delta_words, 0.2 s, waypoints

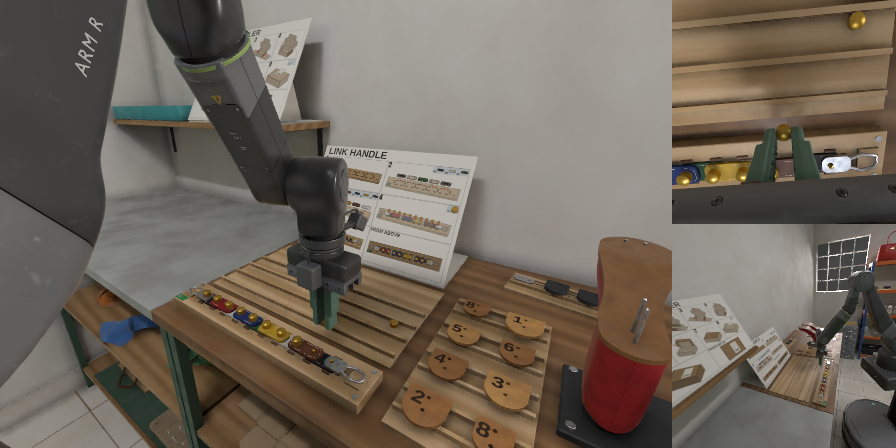R -23 330 447, 0 100 0, 81 0 -58, 14. Base. Camera 381, 0 35 94, 100 1 0

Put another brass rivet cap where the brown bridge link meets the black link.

R left 15 up 8 near 40 close 6 B500500500
